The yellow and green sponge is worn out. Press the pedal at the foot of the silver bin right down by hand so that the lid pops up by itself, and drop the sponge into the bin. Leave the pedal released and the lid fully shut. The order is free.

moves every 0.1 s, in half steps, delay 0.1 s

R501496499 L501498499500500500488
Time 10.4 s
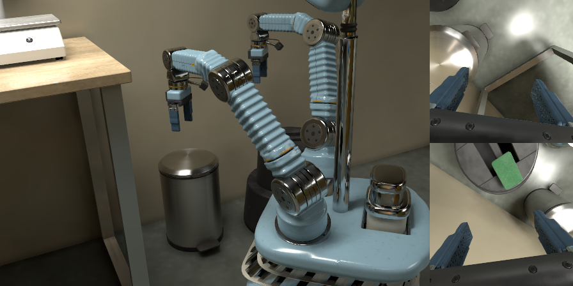C522 R542621717500600500464500407094e590567653 L465633624500600500464500407094e508578556

R503500497 L501504499501502501500
R504504496500498500500 L504516501501504501485
R509514492500494500500 L507538501504506504500
R515524489500492500500 L512564505505510507488
R522536485501488501500 L515586508508514509500
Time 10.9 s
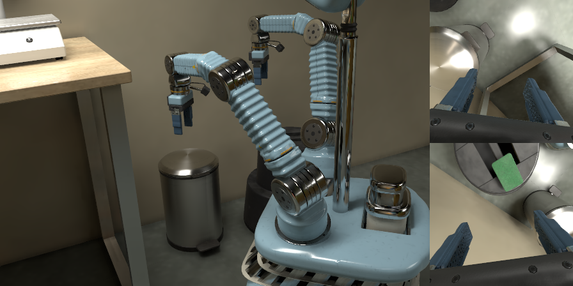C522 R543624716500600500467500406094e591567652 L466639624498600502461501408064e508577555

R527548482501484501500 L516602509509518511489
R533558478500482500500 L517608508511518512500
R534562477500480500500 L519610509512518511488
R534562477500480500500 L519608509512518511500
R534562477500480500500 L519608509511520512488
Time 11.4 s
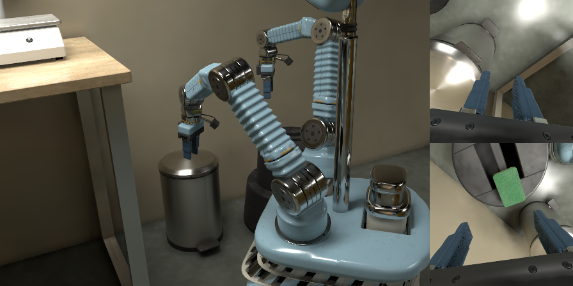C522 R550638711500600500481500402094e596566647 L470666627490599511448504415035e508576553

R534562477500480500500 L519608509511520512500
R534560477500480500500 L519610509511518512477
R529552480500484500500 L518608510511518512500
R523542483500488500500 L518608510511518512500
R518530489500490500500 L518608510509518511500
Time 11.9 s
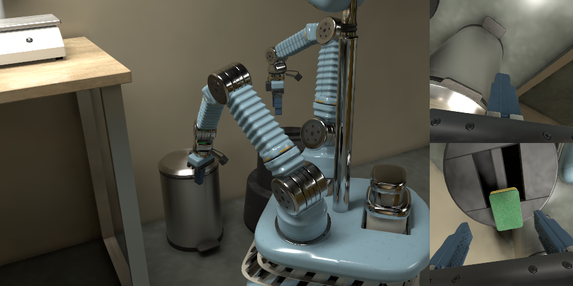C522 R558654706500600500497500400094e600565644 L475695630482596521434504425000e507582562

R512516492 L519606509511518512500
R507506495 L519608512511518512500
R503500497 L519606512512518511500
R500498497500498500500 L518610510511518512500
L518608510511518512500
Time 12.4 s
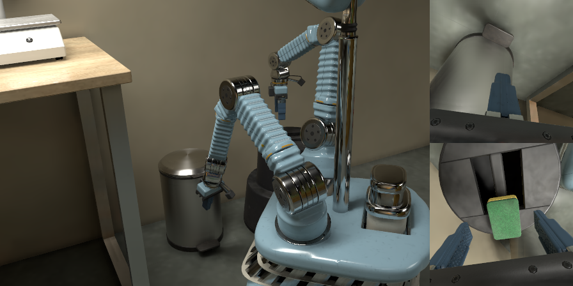C522 R560658705500600500501500400094e600565644 L480723632478592532422504437000e514595584

L516602512511518512500
L513592512511516512500
L510572509508514509500
L507548507505508507500e530564530
L503524503504504504500e521536516
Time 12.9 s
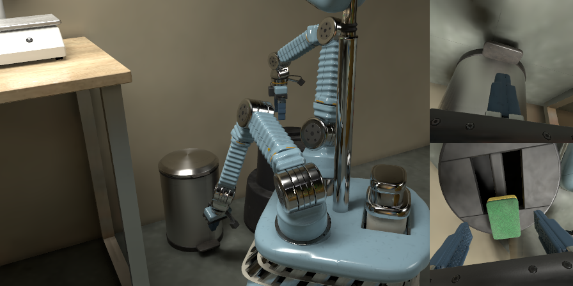C522 R560658705500600500502500400094e600565644 L484747635476587542414501449000e527620602

hold
hold
hold
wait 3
R501494499 L500496500
L501494501
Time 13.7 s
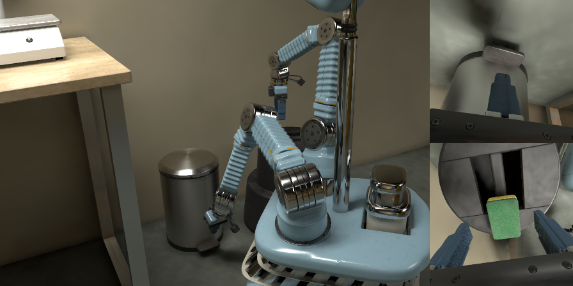C522 R560658705500600500501500400094e600565644 L484749635475586544414500450000e530624604

hold
L500496500
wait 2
R493506496500502500500 L495506506
R484520497500504500500 L489516515
R473544494500506500500 L480536528
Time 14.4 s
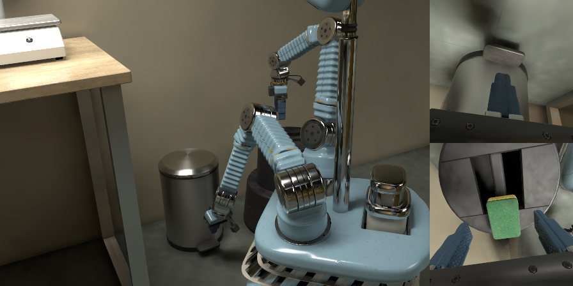C522 R560658705500600500501500400094e600565644 L484749636475586544414500450000e529624604

R467560495501506501500 L474550538500502500500
R474570496 L476560535
R484568497500502500500 L483558528500502500500
R494554497 L492550515
R499536499500500500460 L496540504
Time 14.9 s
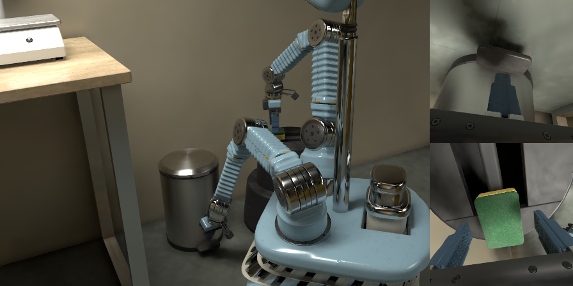C522 R554673704500600500497500400094e593567652 L478762643476587543413500450000e522638605

R501516499501500501460 L500530500e507536504
R501504499501500501460 L501522499
R501498499500500500460 L501520499
R500496500500500500466 L499522499
L499530499
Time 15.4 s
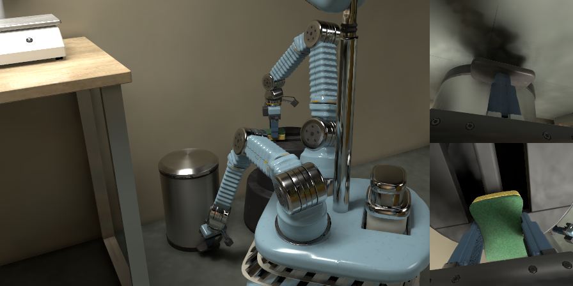C522 R554678704499600500497500400049e591568654 L478769644475586544413500451000e523645605

L499532499
R499490499 L499532499
R497476497 L499532499
R494454495 L499530499
R491436492 L500526497
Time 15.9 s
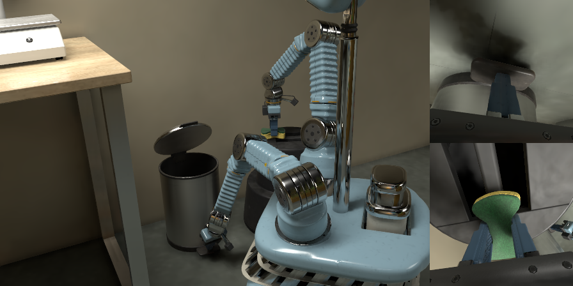C522 R553677704500600500497500400031e591568654 L478775644476586544413501451000e522651605

R491432492 L500518497
R493444496
R496466496
R499486499
hold
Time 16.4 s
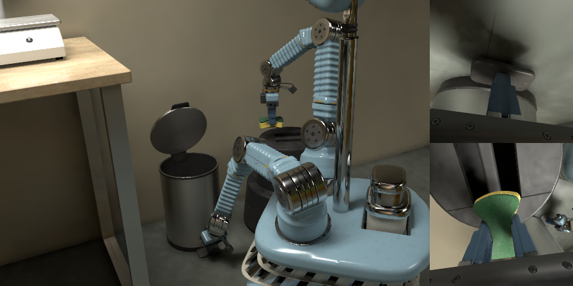C522 R552664702499600500497500400031e596566648 L478776644475586544413501451000e522652605

hold
hold
R485498492503500500500
R465500485503500503500
R435504474504500504500
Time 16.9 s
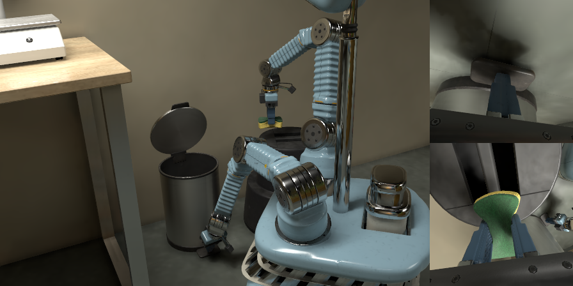C522 R550664702499600501497501400031e596566648 L478776644475586544413501451000e522652605

R412506467506500505500
R397506459507500507500
R393506458506500508500
R391508456508500509500
R393508458508498509500
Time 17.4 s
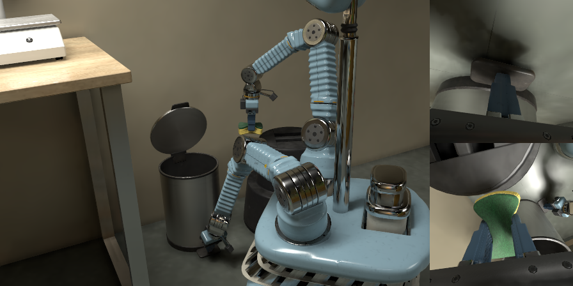C522 R526666693495600506497505400031e589567652 L478776644475586544413501451000e522652605

R393508458508500509500
R393508458507500507500
R393508458507500507500
R393506458506500508500
R394510459508500509500
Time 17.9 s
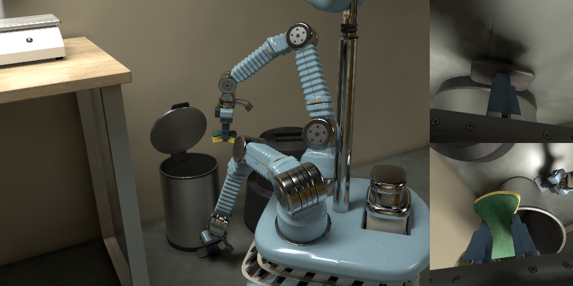C522 R499669682489599512496512401031e574570657 L478776644475586544413501451000e522652605

R393516461508500509500
R396528463509500508500
R403542470509500508500
R418554480507500507500
R436564491505500507500
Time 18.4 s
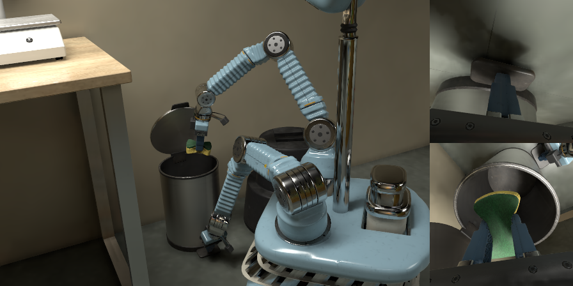C522 R473677673483597519495518402031e554577657 L478776644475586544413501451000e522652605

R456570501
R472572504
R486556509
R493536507500500500540
R497514506500500500540
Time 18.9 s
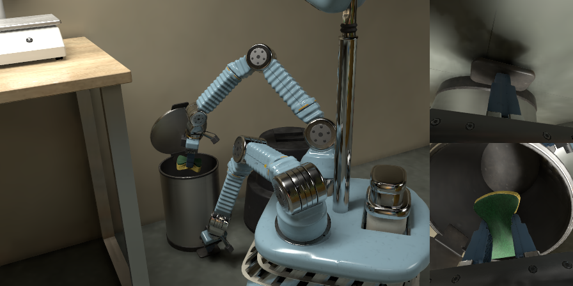C522 R464693673480596520495519402032e538586658 L478776644475586544413501451000e522652605

R501504501500498500538
hold
hold
hold
hold
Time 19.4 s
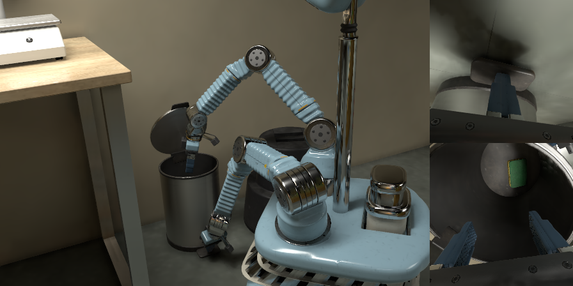C522 R464695673480596519496519402080e537587658 L478776644475586544413501451000e522652605

hold
hold
hold
R501480496
R504460493499502499503
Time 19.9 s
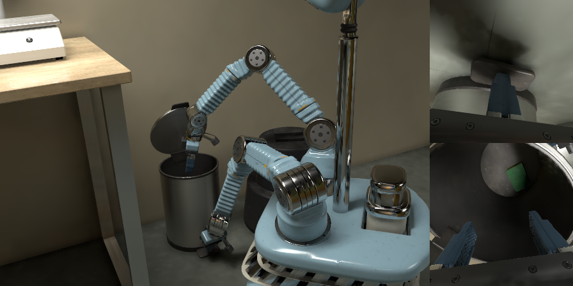C522 R464695674480596519496519402080e537587658 L478776644475586544413501451000e522652605

R513430485
R524410479498500496500
R547404475497498495500
R568414475496500496504
R589434478496500496500 L500506497
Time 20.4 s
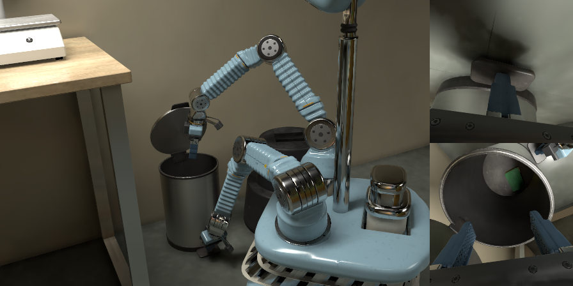C522 R471676669483597518496517402087e548579656 L478776644475586544413501451000e522652605

R604454480497500495500 L500498497
R614468484497500495500 L500486497
R615472482496500496505 L500476497
R618474482496500496500 L500468500
R615474482497500495500 L500470500
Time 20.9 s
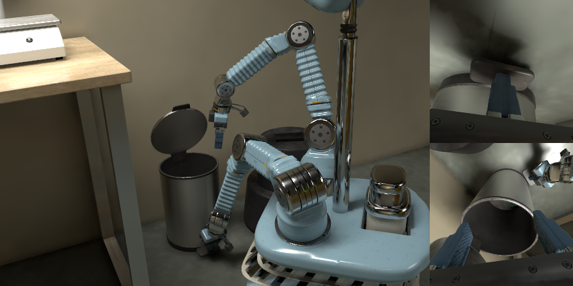C522 R498666665485598515496514401092e573568652 L478774644476587544413500450000e522650605

R608478484497500495500 L500470500
R594480485 L501468499
R572486489497500497500 L503454494e511460502
R545490492 L508436485500500500540e516440501
R521496497 L515420465
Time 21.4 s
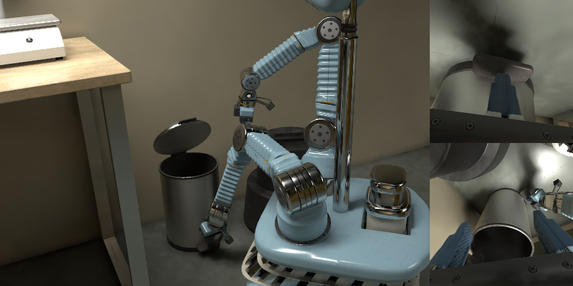C522 R520661662487598512497512401092e597565645 L478764643475587544413500451000e523642605

R510498498500500497500 L524414446500500500540
L528416436500500500540
L528428436500500500540
L520446451500500500540e524450492
L514466469500500500536
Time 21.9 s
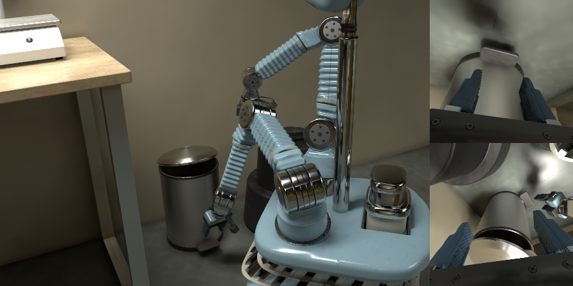C522 R522661661488599512497512401092e599565644 L484745629475586544413500451065e529622604

L508484485
hold
hold
hold
hold
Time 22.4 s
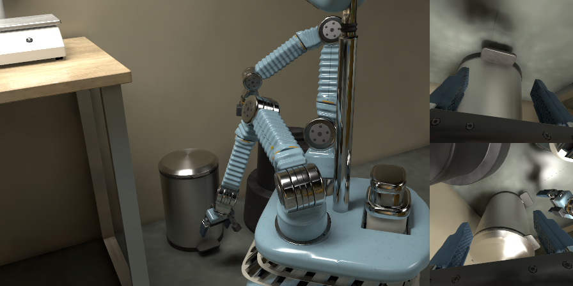C522 R522661661488599512497512401092e598565644 L486742627475587544413500451094e531618603

hold
hold
hold
hold
hold
